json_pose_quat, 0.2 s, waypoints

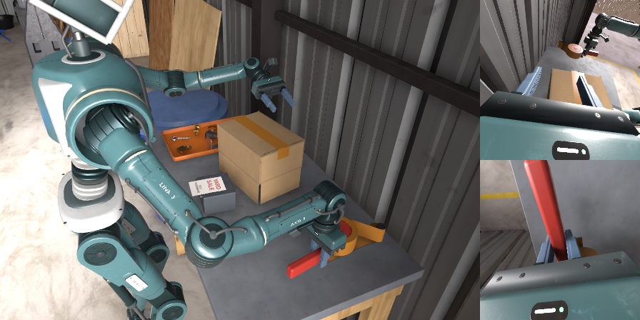R 473 -446 867, 1 0 -100, -16 99 0, 22. L 615 32 1068, 11 -93 -35, -99 -12 0, 70. Base. Camera 41 -947 1609, 32 76 -56, 92 -39 -1
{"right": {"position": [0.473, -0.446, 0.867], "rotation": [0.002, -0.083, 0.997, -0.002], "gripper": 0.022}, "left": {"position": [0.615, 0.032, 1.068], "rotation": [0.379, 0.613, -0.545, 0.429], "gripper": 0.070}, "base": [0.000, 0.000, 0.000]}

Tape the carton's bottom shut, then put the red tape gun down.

{"right": {"position": [0.474, -0.446, 0.868], "rotation": [0.007, -0.083, 0.997, 0.000], "gripper": 0.000}, "left": {"position": [0.615, 0.032, 1.069]}}
